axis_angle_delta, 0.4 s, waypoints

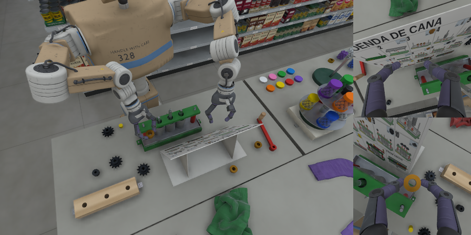R 405 -134 203, 45 13 -88, 29 -96 1, 32, tips 0 -24 146, 0 24 146. L 545 131 276, 23 -11 -97, -43 -90 0, 51, tips 0 34 146, 0 -34 147. Base. Camera 783 -275 944, -43 33 -84, 56 83 3

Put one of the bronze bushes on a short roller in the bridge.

right position: -5.3 7.1 2.7; rotation: -0.01 -0.02 1.00 9.4; gripper: 1.7; thumb: 0.0 1.1 -0.4; index: 0.0 -1.6 -0.5
left position: 0.0 0.1 0.0; rotation: -1.00 -0.04 0.01 0.1; gripper: 5.1; index: 0.0 -0.1 0.0
base: 0.0 0.0 0.0
